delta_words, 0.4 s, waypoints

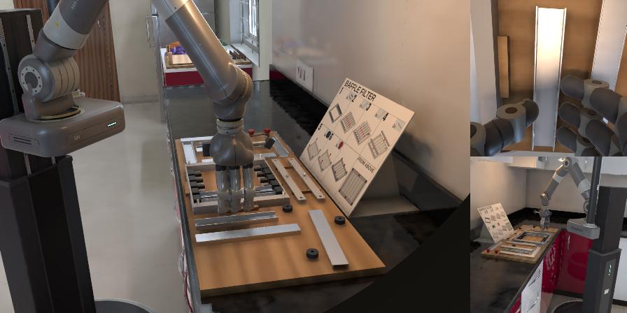R -20 507 1030, 0 100 0, 18 0 -98, 20, tips 0 -23 176, 30 21 178, 0 21 178, -30 21 178. Base. Camera 586, -1 36 93, 100 3 0

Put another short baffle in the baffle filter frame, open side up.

R left 2 down 25 open 1t500500500i500500500m500500500r500500500 B500500500
